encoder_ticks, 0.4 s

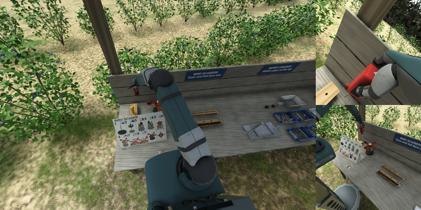R joints -17 56 77 5 9, 748 227 343, 7 12 -99, 98 17 9, 36, tips 16 20 124, 21 71 125, 3 71 125. Torso joints 907. Base. Camera 14 160 1051, 59 -11 -80, -17 -98 0
1858,2685,2920,2101,2149,36,16,20,124,21,71,125,3,71,125,907,0,0,2048

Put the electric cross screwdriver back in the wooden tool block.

1813,2833,2747,2161,2185,21,16,47,117,20,54,120,4,62,122,907,0,0,2048
